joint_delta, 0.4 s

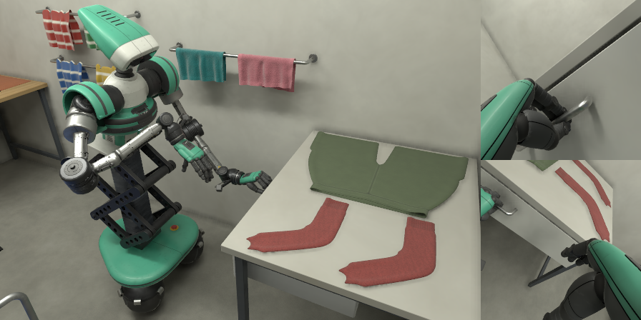R joints 63 50 -53 130 -140 94 -117, 483 -131 275, 0 0 -100, 100 0 0, 96, tips 15 -12 123, 21 106 124, 4 106 125, -13 107 122, -28 104 102. L joints 30 11 -40 70 -92 -35 115, 677 81 105, 83 -1 -56, -56 1 -83, 0, tips 16 -43 123, 22 -51 125, 6 -46 123, -12 -49 122, -28 -57 110. Torso joints 181. Base. Camera 1174 -1045 976, -42 76 -50, 88 47 -4

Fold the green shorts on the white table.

R500502501505500502502500 L411529505617515475450500t505462476i497525487m499507495r501506497l501505499 B499500500
